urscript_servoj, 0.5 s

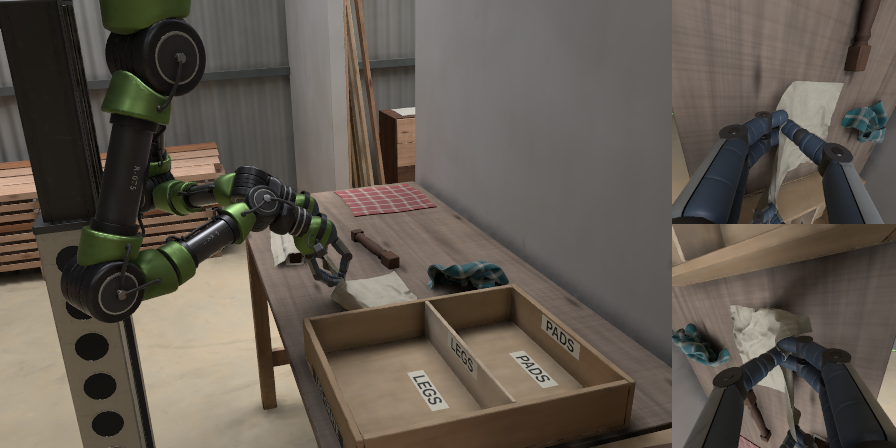R joints -34 -30 132 -42 -51 -134, 390 -121 115, 40 -1 -91, -91 2 -40, 0, tips 0 -4 144, 12 2 144, -12 2 145. L joints -50 -21 126 -51 -65 -124, 390 43 115, 40 1 -92, 92 3 40, 0, tips 0 5 146, 12 -4 147, -12 -4 147. Torso joints 709. Base. Camera 96 -1283 685, 23 91 -35, 96 -26 -4
servoj([-0.5896, -0.5299, 2.3044, -0.7258, -0.8883, -2.3323]) # right
rq_move(255) # right
set_thumb([0.000, -0.004, 0.144]) # right
set_index([0.012, 0.002, 0.144]) # right
set_middle([-0.012, 0.002, 0.145]) # right
servoj([-0.8649, -0.3689, 2.2062, -0.8823, -1.1349, -2.1584]) # left
rq_move(255) # left
set_thumb([0.000, 0.005, 0.146]) # left
set_index([0.012, -0.004, 0.147]) # left
set_middle([-0.012, -0.004, 0.147]) # left
set_torso([0.709])
set_base([0.000, 0.000, 0.0000])

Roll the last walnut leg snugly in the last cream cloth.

servoj([-0.7502, -0.6293, 2.2296, -0.9621, -0.8825, -2.0173]) # right
set_thumb([0.000, 0.020, 0.127]) # right
set_index([0.012, -0.015, 0.135]) # right
set_middle([-0.012, -0.018, 0.134]) # right
servoj([-1.0198, -0.4527, 2.1390, -1.0246, -1.1643, -1.9211]) # left
rq_move(254) # left
set_thumb([0.000, -0.005, 0.142]) # left
set_index([0.012, 0.005, 0.144]) # left
set_middle([-0.012, 0.005, 0.143]) # left
set_base([0.000, 0.000, -0.0002])
